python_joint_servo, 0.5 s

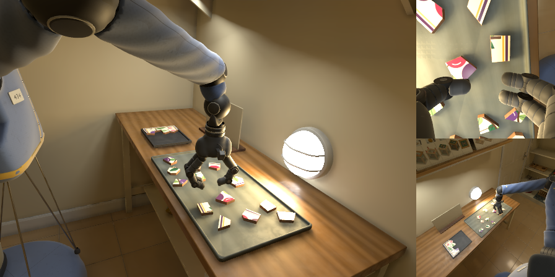R joints 124 47 -133 107 -67 17 -29, 740 -374 66, 0 1 -100, -99 11 0, 43, tips 0 -34 159, 15 32 161, -15 32 161. Torso joints 516. Base. Camera 472 -1061 519, 32 87 -37, 95 -31 7
arm.servo_j([2.170, 0.826, -2.320, 1.867, -1.178, 0.290, -0.512])
arm.gripper.move(0.043)
arm.move_thumb(0.000, -0.034, 0.159)
arm.move_index(0.015, 0.032, 0.161)
arm.move_middle(-0.015, 0.032, 0.161)
torso.move(0.516)
base.move(0.000, 0.000, 0.000)

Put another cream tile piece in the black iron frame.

arm.servo_j([2.137, 0.954, -2.315, 1.752, -1.256, 0.251, -0.418])
arm.move_thumb(0.000, -0.034, 0.158)
arm.move_middle(-0.015, 0.031, 0.161)
